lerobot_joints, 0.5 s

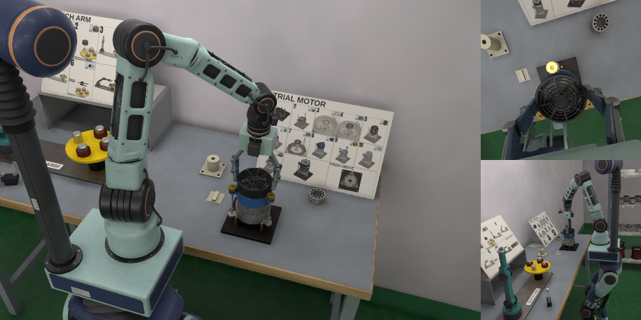R joints -10 17 -53 120 18 51 -54, 343 -233 174, 0 0 -100, 1 -100 0, 104. Torso joints 384. Base. Camera -639 -455 1057, 75 21 -63, 29 -96 3
{"j1.pos": -10.0, "j2.pos": 16.8, "j3.pos": -53.2, "j4.pos": 119.8, "j5.pos": 17.8, "j6.pos": 51.2, "j7.pos": -53.6, "grip.pos": 75, "t1.pos": 384.4, "forward.pos": 0.0, "left.pos": 0.0, "turn_left.pos": 0.0}

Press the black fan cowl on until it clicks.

{"j1.pos": -10.6, "j2.pos": 16.5, "j3.pos": -53.6, "j4.pos": 119.7, "j5.pos": 17.0, "j6.pos": 51.2, "j7.pos": -52.9, "grip.pos": 86, "t1.pos": 384.7, "forward.pos": -0.2, "left.pos": 0.1, "turn_left.pos": 0.0}
